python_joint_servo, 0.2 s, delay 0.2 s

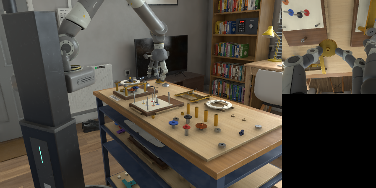R joints 36 33 7 104 -19 50 -90, 529 -274 151, 1 0 -100, 63 78 0, 32, tips 0 -29 176, 30 97 176, 0 27 178, -30 95 176. Torso joints 834. Base. Camera -692 -810 461, 84 46 -30, 47 -88 -5
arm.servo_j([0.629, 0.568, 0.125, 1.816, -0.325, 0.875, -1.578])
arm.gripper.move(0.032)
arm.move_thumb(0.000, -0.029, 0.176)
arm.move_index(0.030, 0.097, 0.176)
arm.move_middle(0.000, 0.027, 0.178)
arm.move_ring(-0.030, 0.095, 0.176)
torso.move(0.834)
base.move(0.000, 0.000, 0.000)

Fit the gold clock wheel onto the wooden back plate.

arm.servo_j([0.682, 0.348, 0.061, 2.155, -0.226, 0.740, -1.396])
arm.gripper.move(0.018)
arm.move_thumb(0.000, -0.013, 0.170)
arm.move_index(0.030, 0.096, 0.176)
arm.move_middle(0.000, 0.004, 0.170)
arm.move_ring(-0.030, 0.094, 0.176)
